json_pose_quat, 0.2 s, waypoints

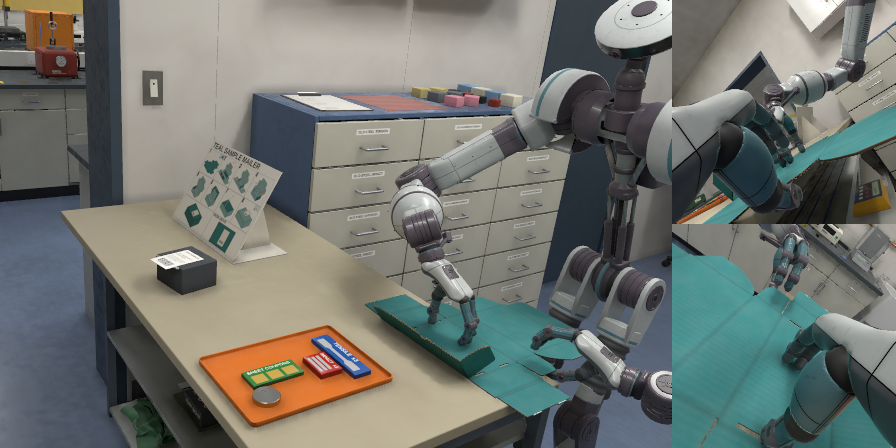R 557 20 22, 0 1 -100, -12 99 1, 90, tips 21 2 153, 30 113 154, 6 114 154. L 440 229 26, 29 -77 -57, -20 53 -82, 55, tips 21 -20 153, 30 -95 155, 6 -96 155. Base. Camera 1571 1039 759, -51 -79 -33, -85 51 9
{"right": {"position": [0.557, 0.020, 0.022], "rotation": [0.002, -0.058, 0.998, 0.005], "gripper": 0.090, "thumb": [0.021, 0.002, 0.153], "index": [0.030, 0.113, 0.154], "middle": [0.006, 0.114, 0.154]}, "left": {"position": [0.440, 0.229, 0.026], "rotation": [0.084, -0.159, 0.872, -0.456], "gripper": 0.055, "thumb": [0.021, -0.020, 0.153], "index": [0.030, -0.095, 0.155], "middle": [0.006, -0.096, 0.155]}, "base": [0.000, 0.000, 0.000]}

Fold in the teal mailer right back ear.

{"right": {"position": [0.557, 0.019, 0.012], "rotation": [-0.003, -0.058, 0.998, 0.007], "gripper": 0.076, "thumb": [0.021, 0.009, 0.153], "index": [0.030, 0.114, 0.154], "middle": [0.006, 0.111, 0.155]}, "left": {"position": [0.444, 0.215, 0.036], "rotation": [0.081, -0.153, 0.873, -0.456], "thumb": [0.021, -0.021, 0.153]}}
